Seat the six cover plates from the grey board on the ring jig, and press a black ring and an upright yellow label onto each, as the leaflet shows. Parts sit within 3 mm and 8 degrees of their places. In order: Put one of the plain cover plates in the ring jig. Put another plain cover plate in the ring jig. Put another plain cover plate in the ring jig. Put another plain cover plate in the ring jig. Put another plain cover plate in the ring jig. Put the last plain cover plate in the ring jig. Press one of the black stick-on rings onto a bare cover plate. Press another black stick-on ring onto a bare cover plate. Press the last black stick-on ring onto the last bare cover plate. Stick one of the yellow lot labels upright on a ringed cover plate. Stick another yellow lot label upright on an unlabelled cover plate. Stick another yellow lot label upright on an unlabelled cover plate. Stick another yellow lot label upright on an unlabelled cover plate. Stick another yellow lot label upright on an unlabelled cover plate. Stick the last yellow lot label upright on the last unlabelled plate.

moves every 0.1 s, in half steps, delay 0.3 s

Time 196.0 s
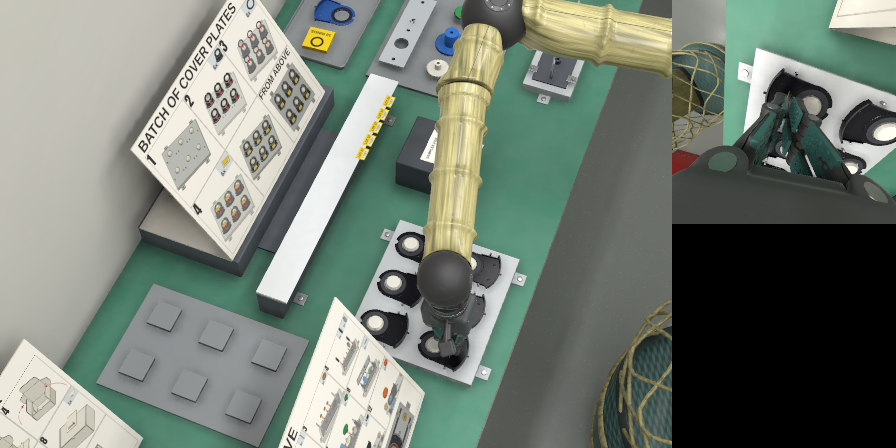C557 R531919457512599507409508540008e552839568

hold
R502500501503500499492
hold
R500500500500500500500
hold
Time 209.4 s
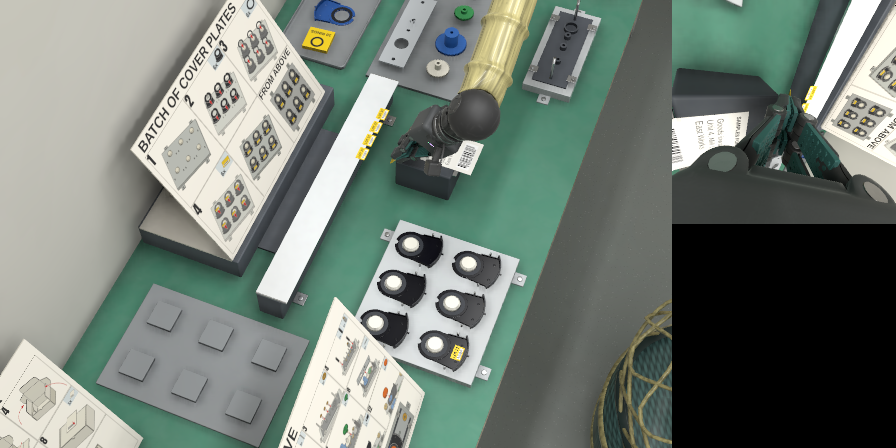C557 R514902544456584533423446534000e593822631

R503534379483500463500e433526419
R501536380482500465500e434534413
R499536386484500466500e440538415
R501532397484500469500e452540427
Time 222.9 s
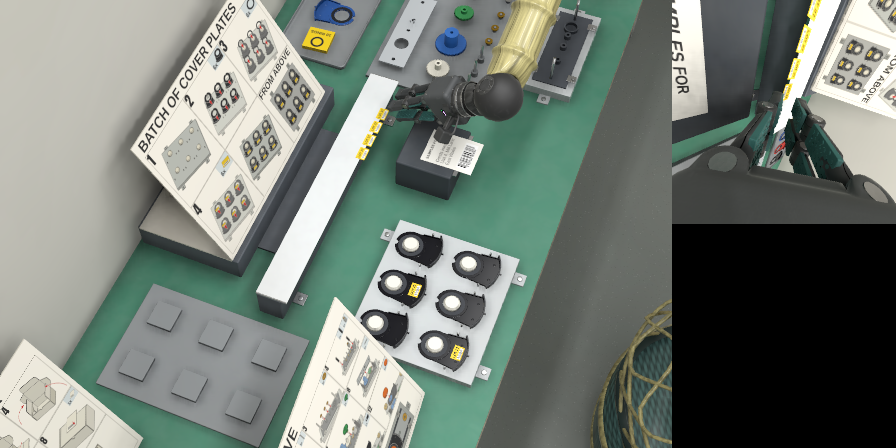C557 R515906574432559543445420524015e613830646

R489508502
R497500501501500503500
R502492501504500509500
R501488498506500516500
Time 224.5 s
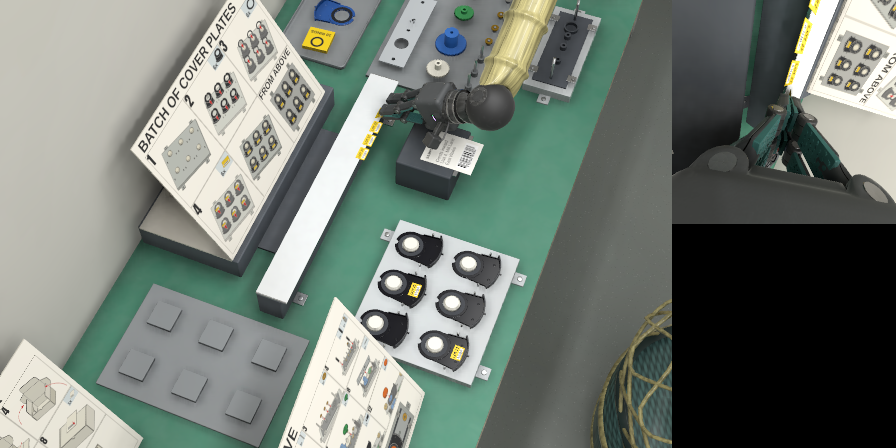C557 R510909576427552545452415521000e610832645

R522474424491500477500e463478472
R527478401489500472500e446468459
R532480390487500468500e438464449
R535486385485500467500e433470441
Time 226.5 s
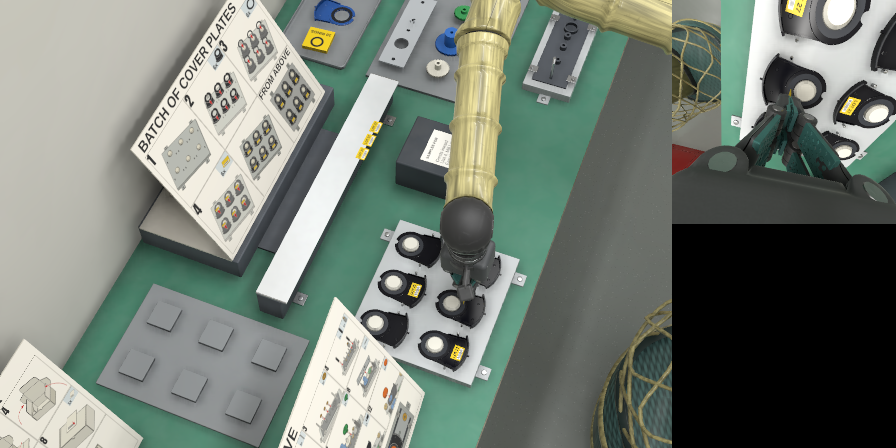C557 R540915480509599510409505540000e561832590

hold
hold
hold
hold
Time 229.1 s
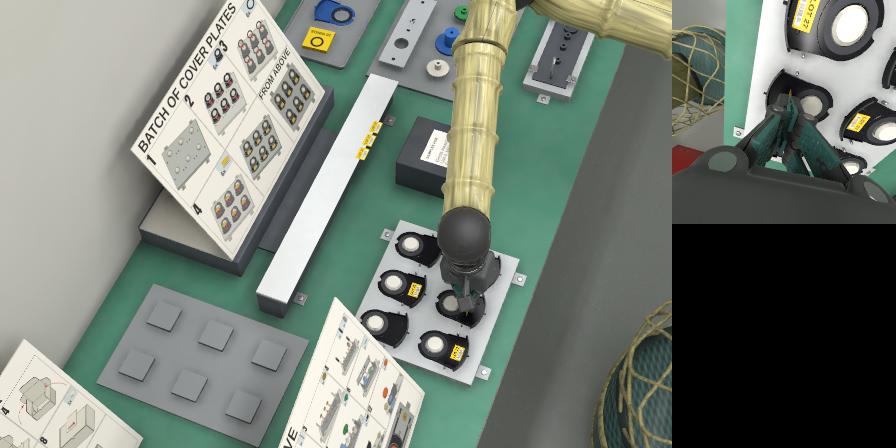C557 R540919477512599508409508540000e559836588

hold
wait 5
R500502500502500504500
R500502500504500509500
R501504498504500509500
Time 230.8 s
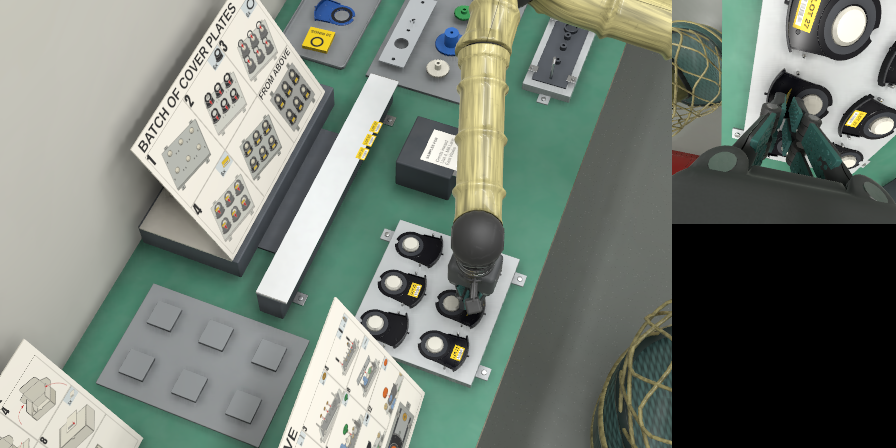C557 R541918477505599511408500540008e559834586

R507490497500500500510
R504492490493500500500
R500494486485500502526
R496498488482500503500
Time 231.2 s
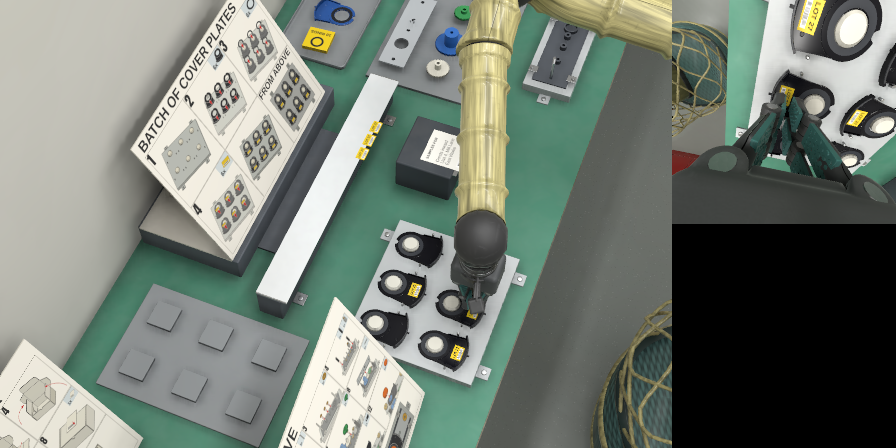C557 R542917477505599511408500540008e559833586

R495500490485500502500
hold
hold
R501500498
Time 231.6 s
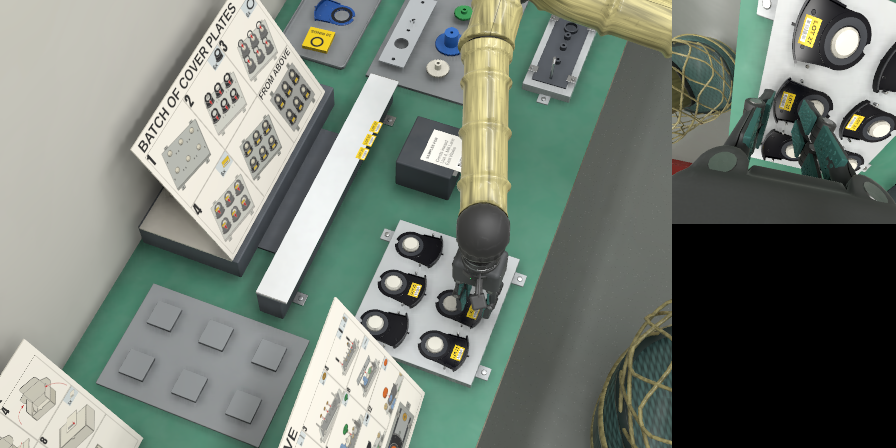C557 R542916474503600502408502540034e560834589

hold
hold
R511510493499500497488
R521520490
R517524492498500499500e497524498
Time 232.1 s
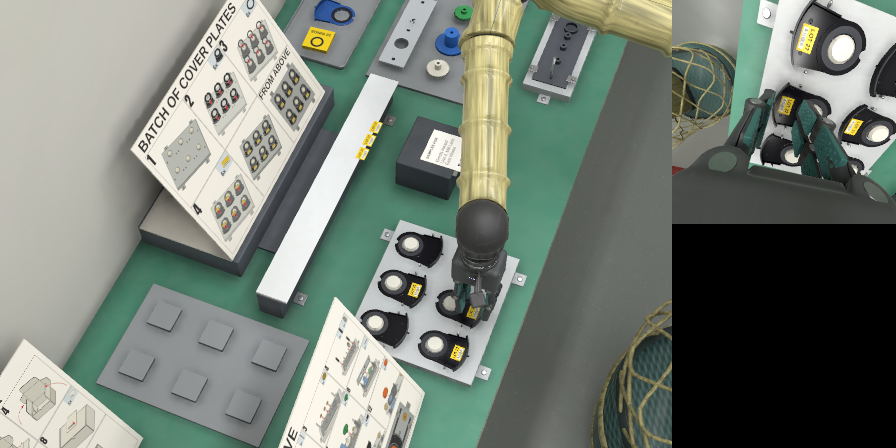C557 R542916473503600499408503540034e561835590

R507522497e499522502
R502522501
R500518500
hold
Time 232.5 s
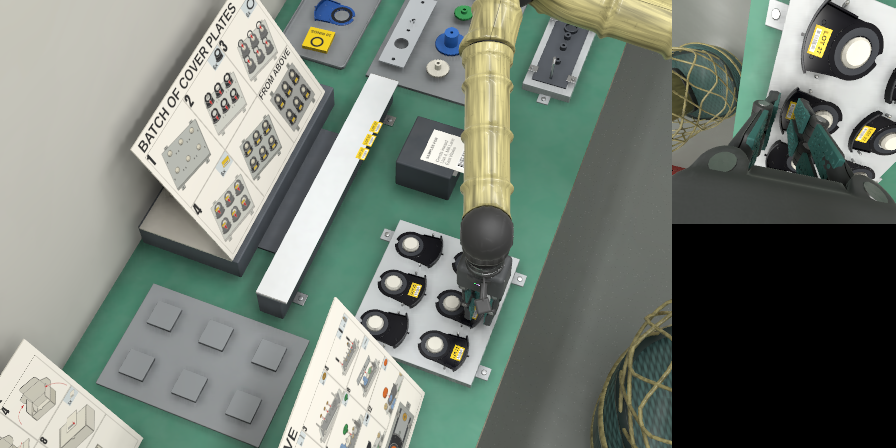C557 R545919472504600498409505540022e560838590

hold
R500512500
hold
hold
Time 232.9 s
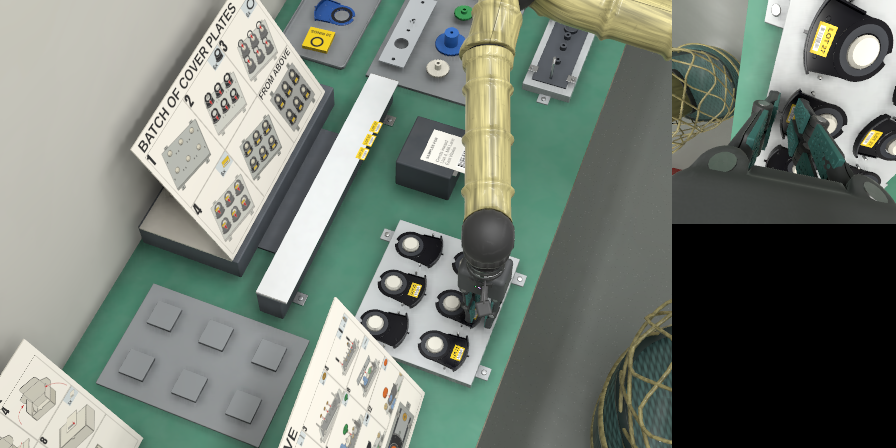C557 R545922472504600498409504540022e560839590

R501490503
R496472514500500500500
R482460550507500511500
R471458586514502523500
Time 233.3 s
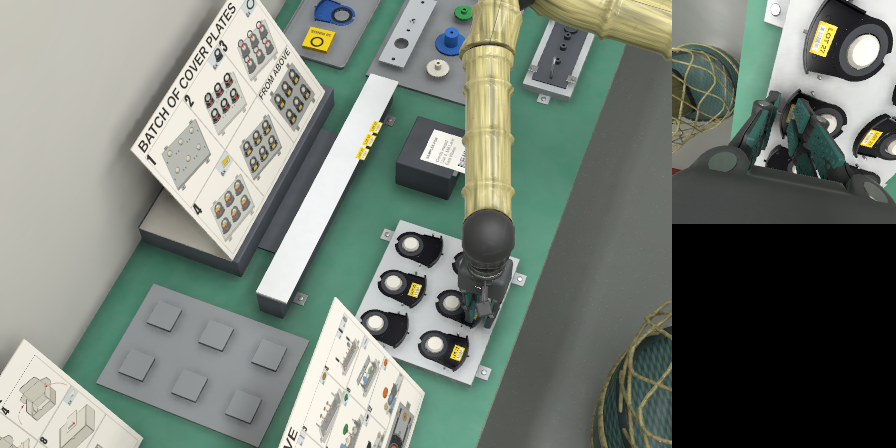C557 R545922472504600498409504540022e560839590

R464462610517502530500e544454568
R460464619518502531493e549464572
R459466621520502532500e552466571
R459466621520502532500e556466569
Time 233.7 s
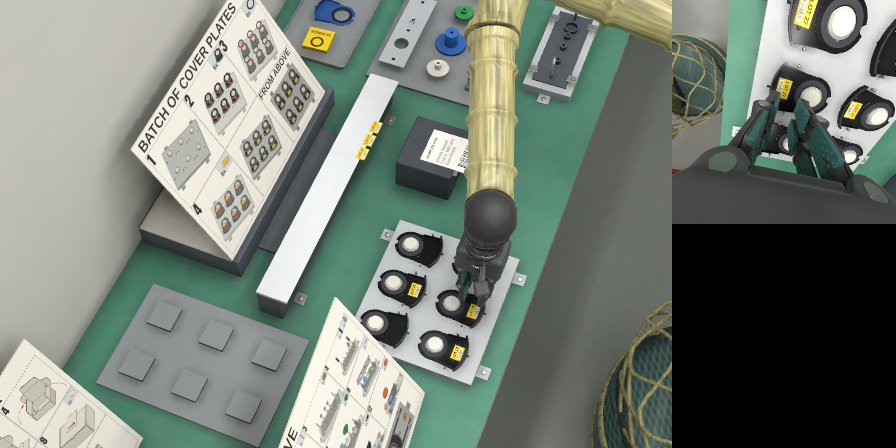C557 R541915482495600503409494541022e564832597

R459466621522502533500e557476567
R459464621522502533500e560482569
R458464622520504532500e563488566
R459466621519504533500e565494565
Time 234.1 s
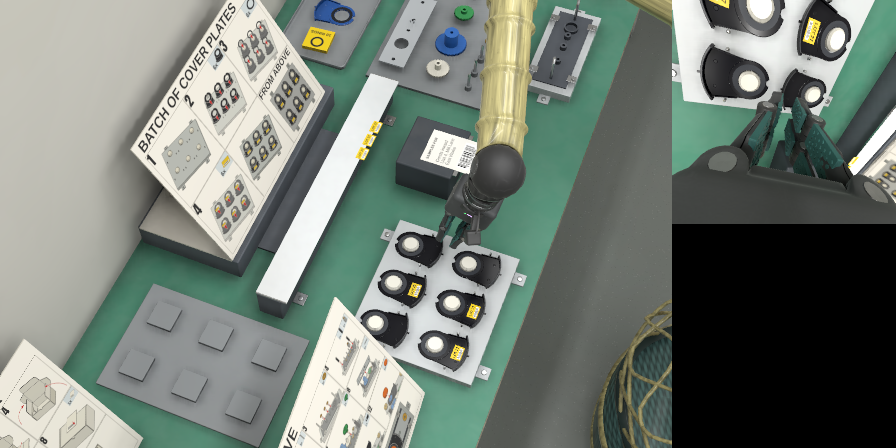C557 R533907508473595516414468539015e576825613

R459468621521502534500e566502563
R460474619522502533500
R463494611518502531500
R466516599516502527500
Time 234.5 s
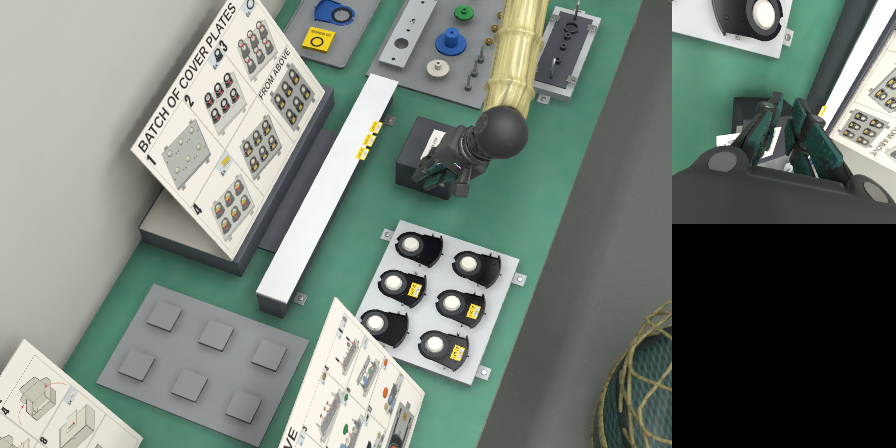C557 R524900535452582530425443535015e590822628

R476526572513502520500
R484526544509502513500
R492516521505500508500
R496506510502500504500
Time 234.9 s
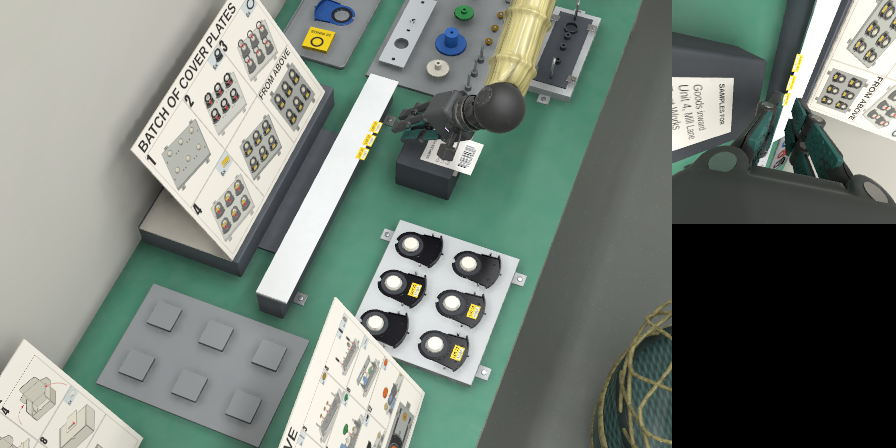C557 R516899559436565540440425527015e603825639

hold
hold
hold
hold
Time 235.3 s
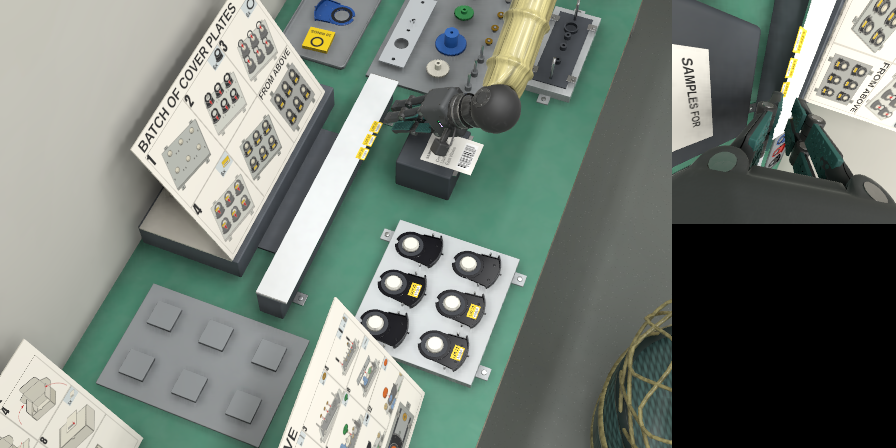C557 R513902566432559543445420524015e606828641

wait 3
R499500497
hold
hold
R501498498
hold
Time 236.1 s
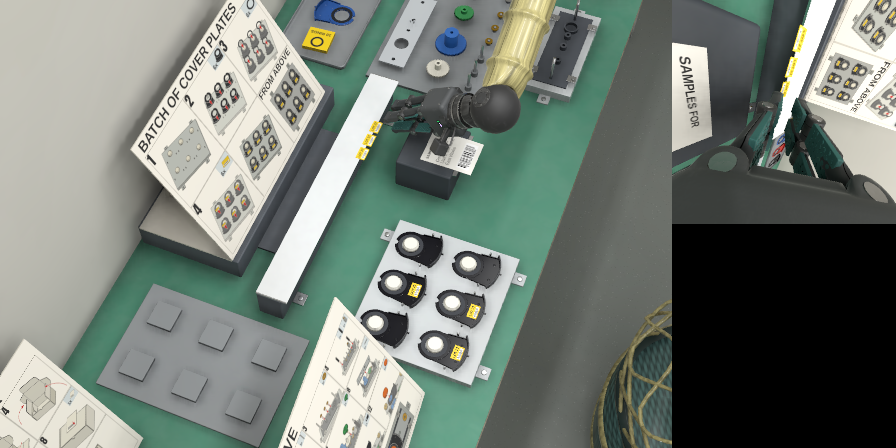C557 R513903566432559543445420524015e605828641

R498500499
R491514504e497514501
R483528508
R479528510
R480520509
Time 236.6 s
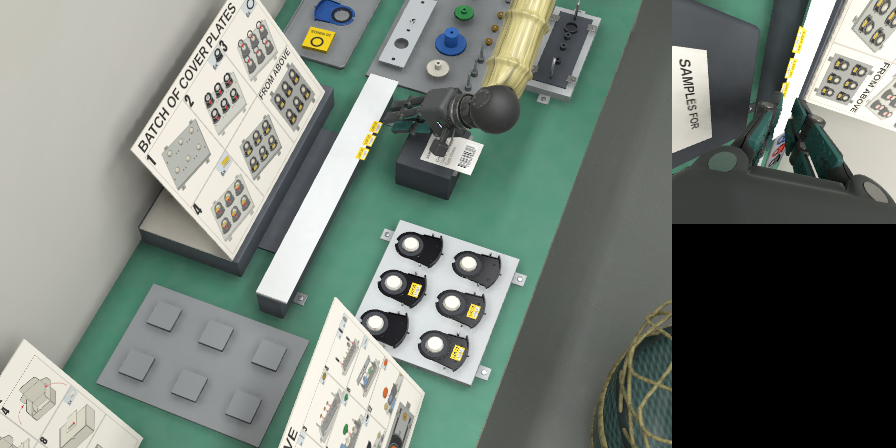C557 R513903565432559543445420524015e605828641

R483514508
R484514506
hold
R497502501501500503500
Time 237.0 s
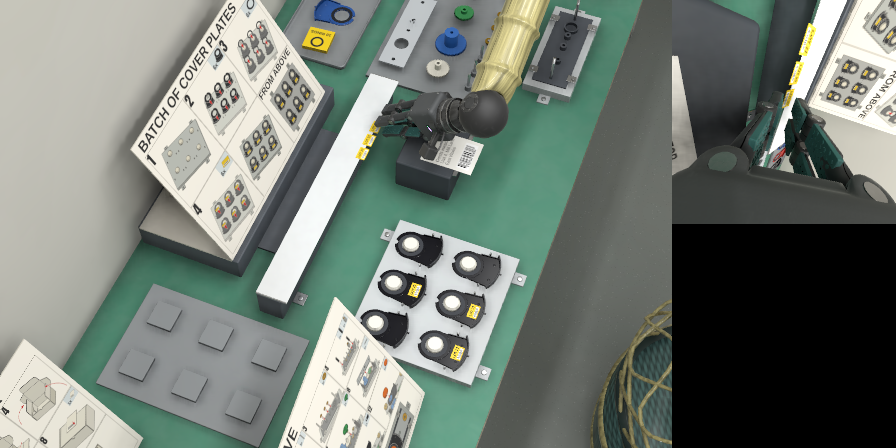C557 R508908568432559543445420524015e604831641

R500492500505500510500
R500490500508500517500
R499492497
hold
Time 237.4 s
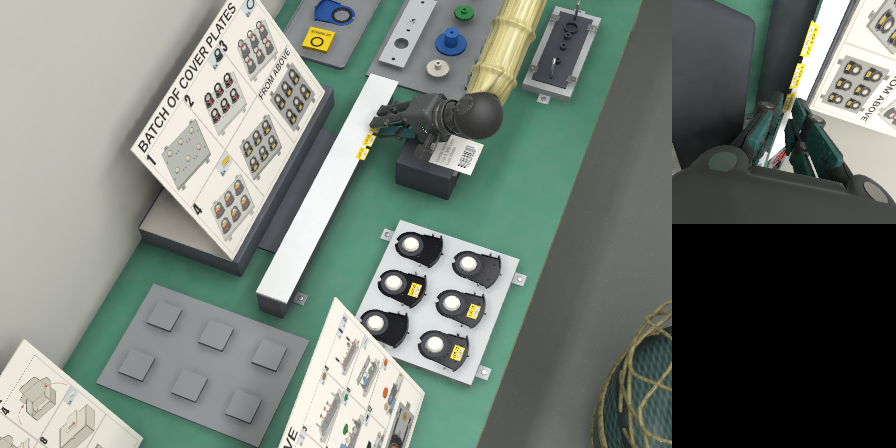C557 R507910569431558543447419524015e603832640

R501498498
R501500498502500501485
R500500500
hold
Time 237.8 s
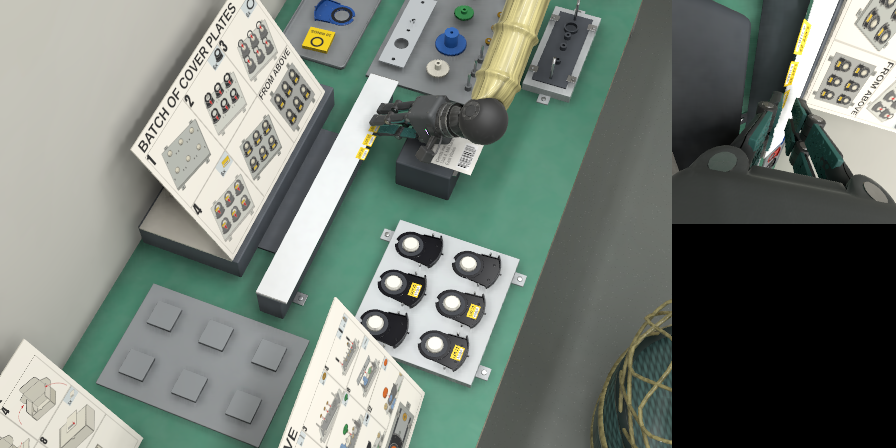C557 R507908568427552545452415521015e602832640

hold
hold
hold
R501488491498500499500
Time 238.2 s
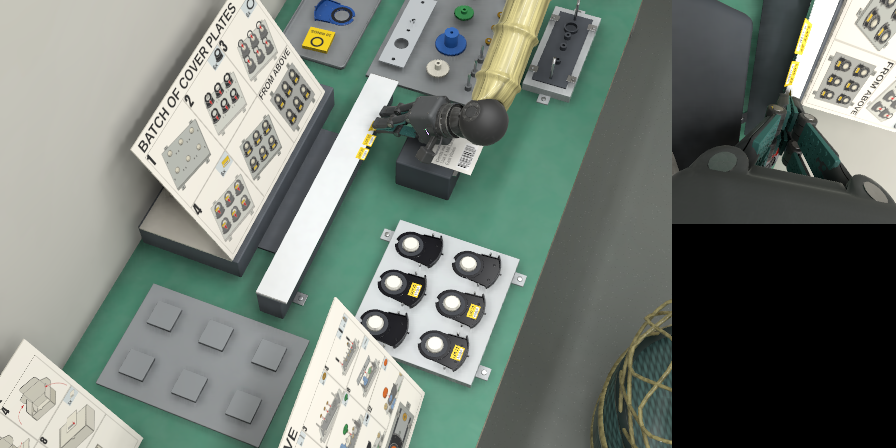C557 R507909569427551545452414520000e602832640

R501478479497500493500
R500482443494500484500
R499492407488500474500
R498496383485500467500e427480432
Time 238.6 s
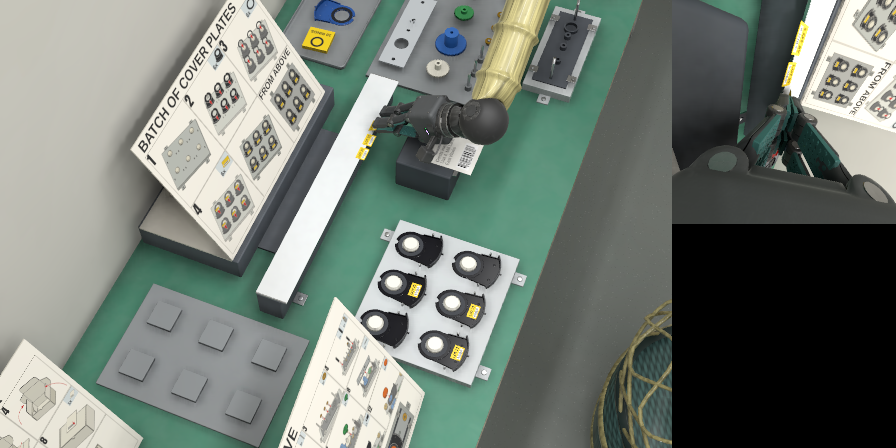C557 R507907568427552545452415521000e602832640

R499496374483500463500e425480424
R501498371484500462500e426482422
R500498370484500462500e428488416
R499504371483500463500e431496414
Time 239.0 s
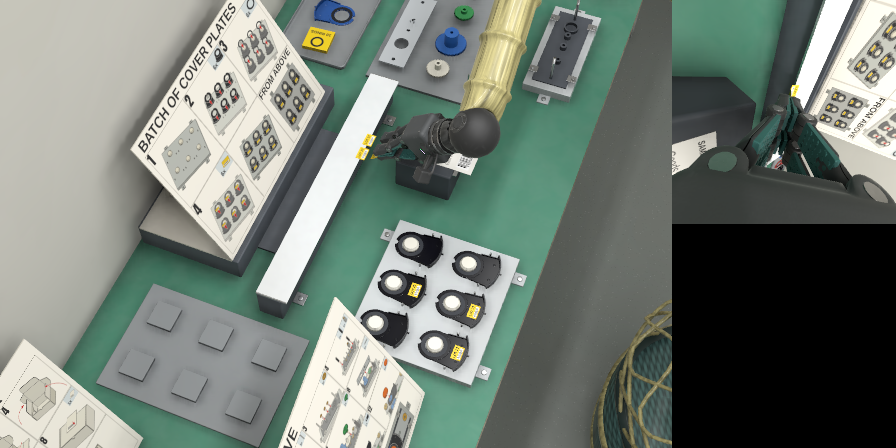C557 R506905547440569540436429528000e591827630

R500508372483500463500e436506414
R500516372483498463500
R499522374483498463500
R498524376482500465500
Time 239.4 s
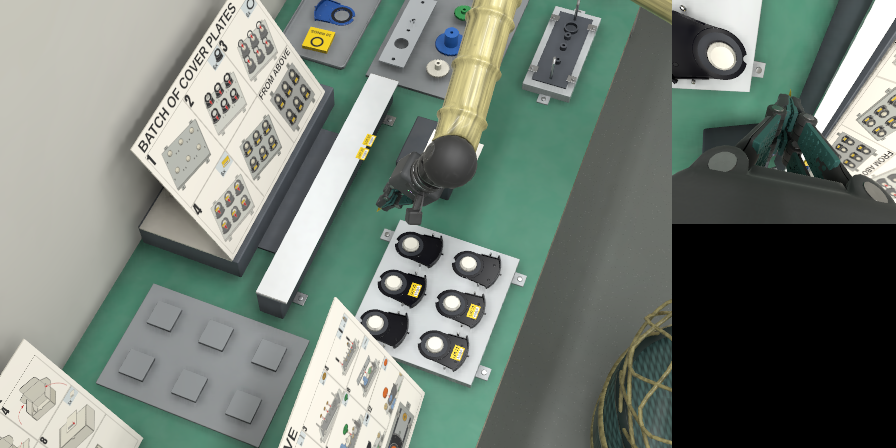C557 R506906519462587531419453535000e575824611

R500526377482500465500e451542412
R499528381484500466500e455548410
R499526390485500467500e461546412
R499518416489500476500e473538433
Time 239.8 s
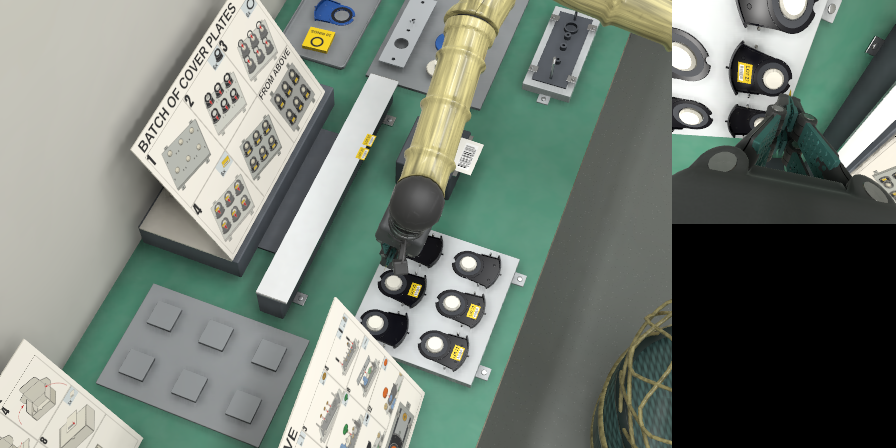C557 R506910492488597519410482539000e562828591

R501512446492500486500
R500506474494500494500
R499504490497500498500
hold
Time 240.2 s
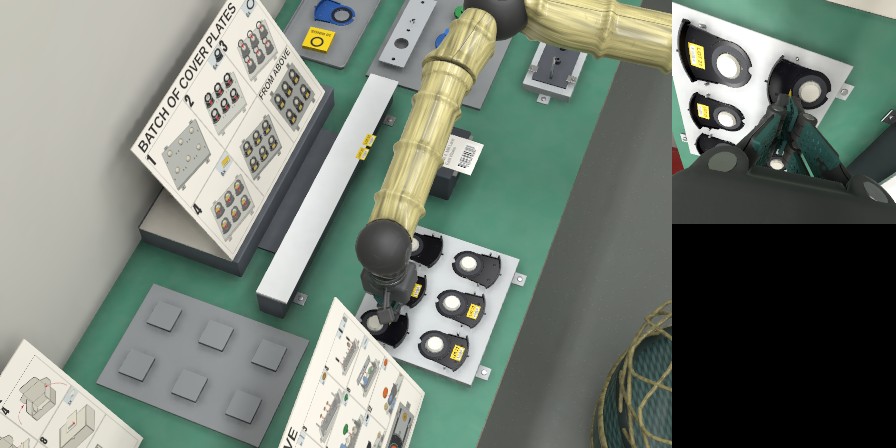C557 R506915471510599510408505540000e554837572

hold
hold
hold
hold
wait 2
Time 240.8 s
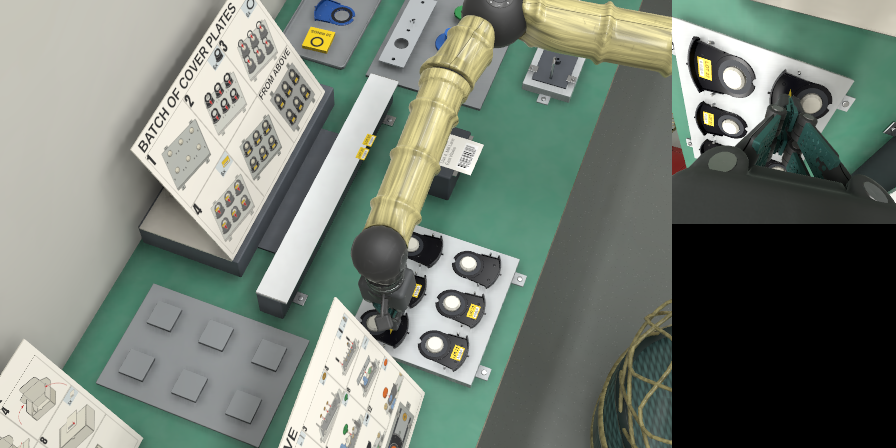C557 R506916468512599508409507540000e553839570

hold
R502500501
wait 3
R499516502
R499528502
R499522502
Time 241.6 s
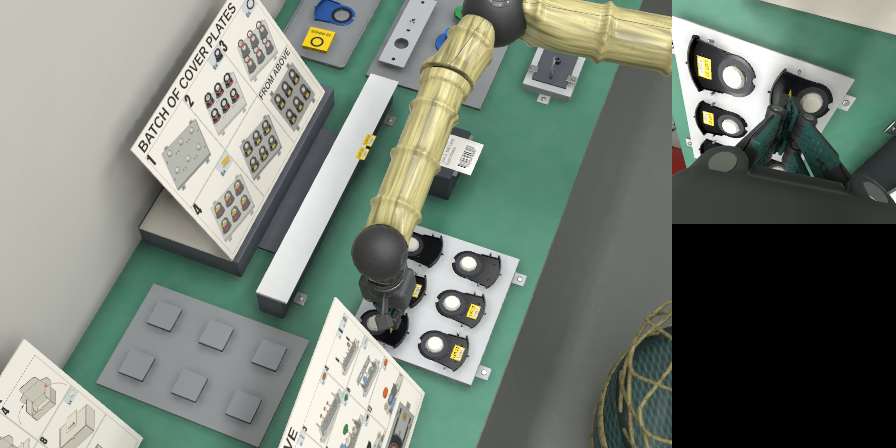C557 R506916468512599508409507540000e553839570

hold
hold
R500500500
hold
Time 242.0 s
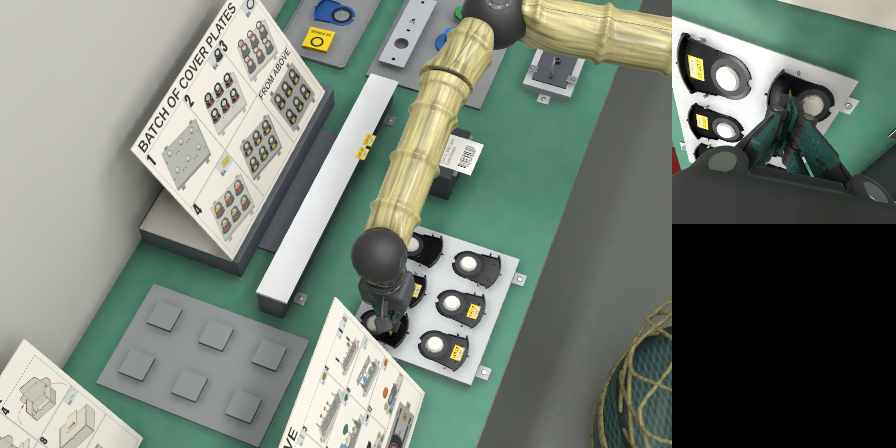C557 R506919469511599508409507540000e553841570

hold
hold
R500500500500500500510
R500500500500500500503
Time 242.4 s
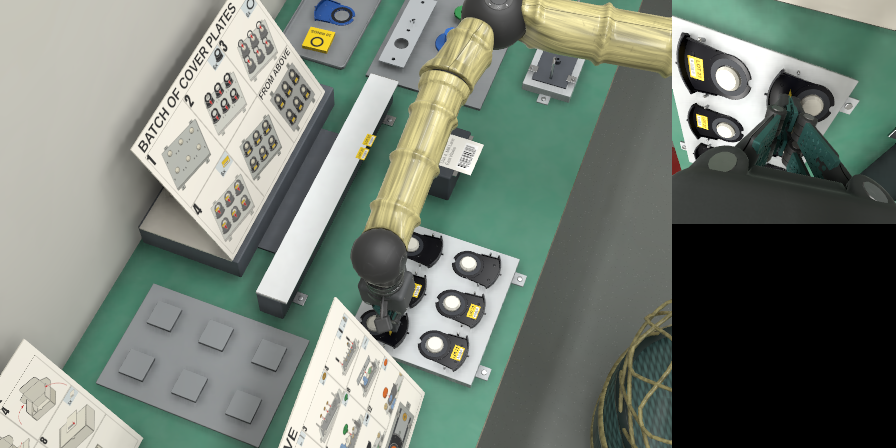C557 R506919469512599508409507540000e553841570

hold
hold
hold
hold
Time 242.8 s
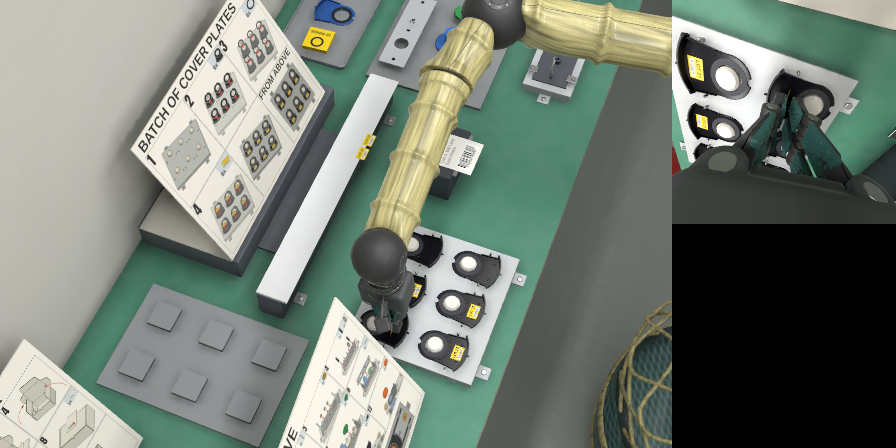C557 R506919469512599508409507540008e553841570

hold
R501502498502500504500
R500502500505500508500
R500504500504500509500
R501502498504500509500
R503498499
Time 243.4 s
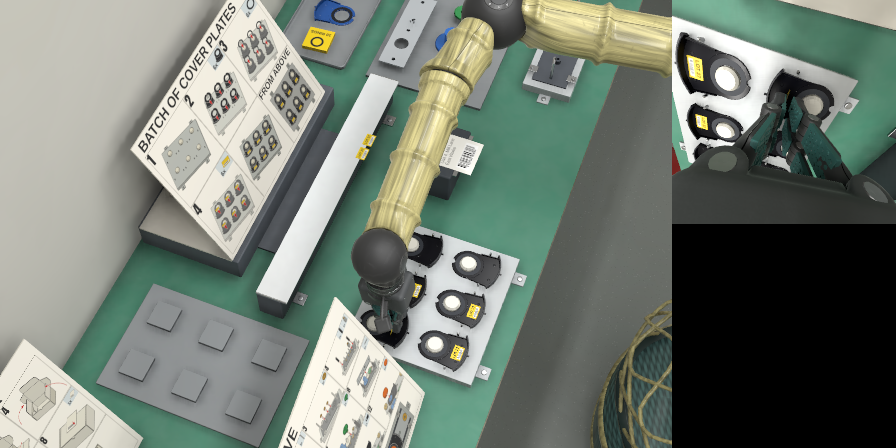C557 R506919469511599509408506540008e553840570

R505492496
R507492497
R507494497
R507498497
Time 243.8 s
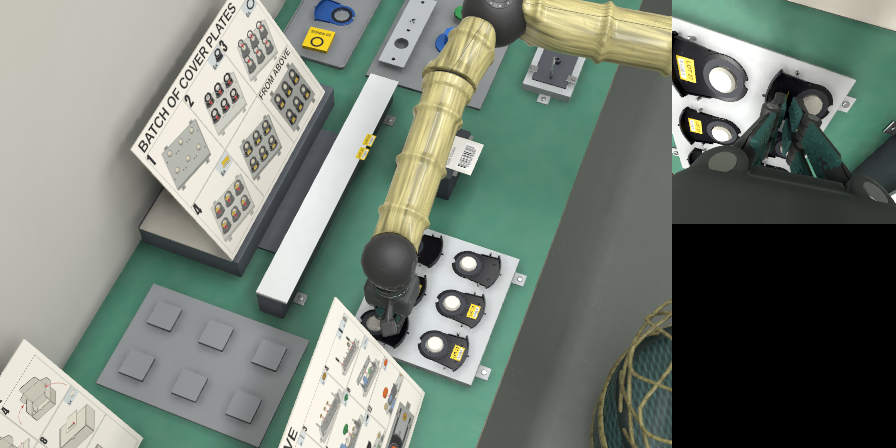C557 R506919469505599511408500540008e553839570

R505498496
R507492497
R507488497500500500510
R503490492492500502500
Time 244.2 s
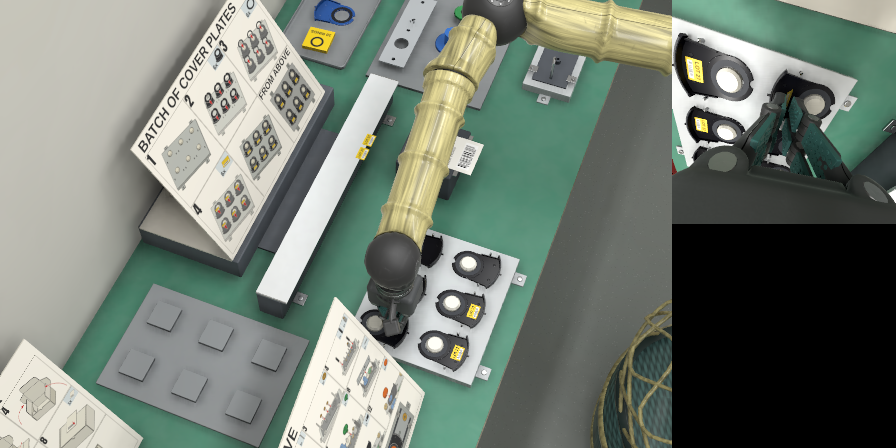C557 R507918468505599511408500540008e553838570

R497494486485500502523
R494500487483502501500
R496502488486502500500
R499500494492500502500
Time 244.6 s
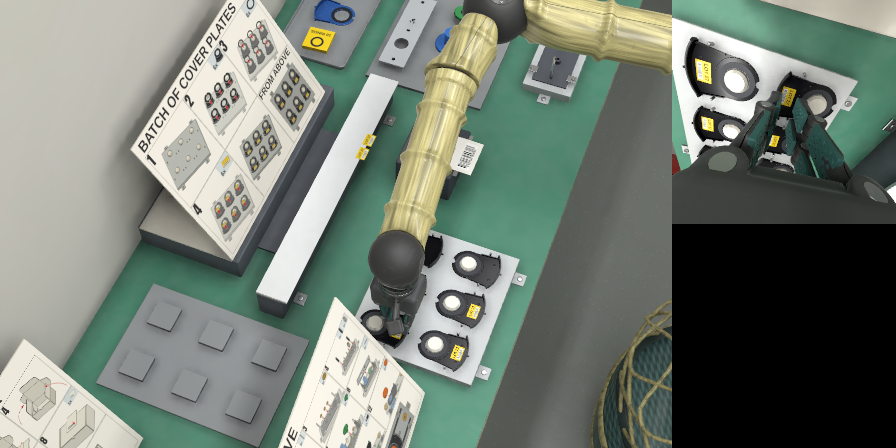C557 R508916467504600509408500540018e553837571

R499498497
hold
R500500500
hold
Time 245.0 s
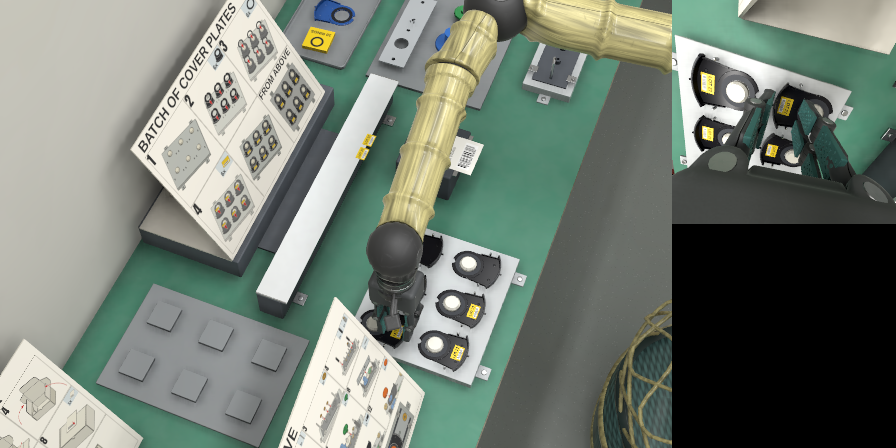C557 R508917465503600499409503540034e554840574

hold
hold
hold
R511510493499500497488
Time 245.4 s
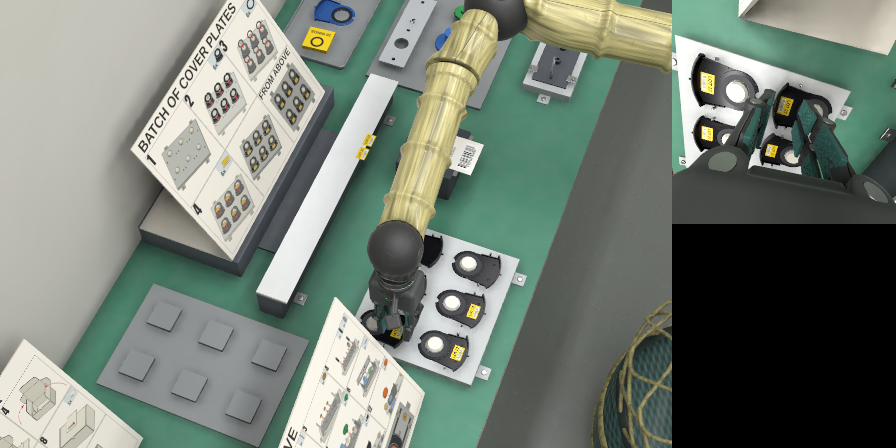C557 R508916465503600499408503540034e554840574

R521520490498500496500
R517524492
R507522497
R501520498
R500518500
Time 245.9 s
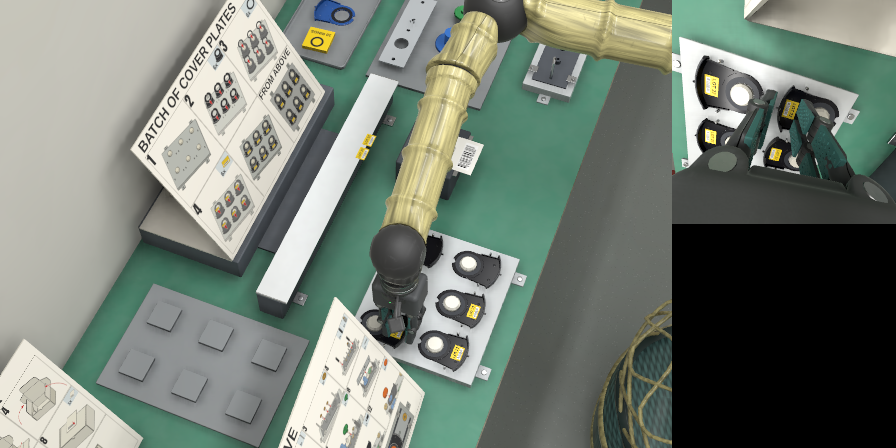C557 R510919464504600498409505540022e554841574

hold
hold
hold
R501494503
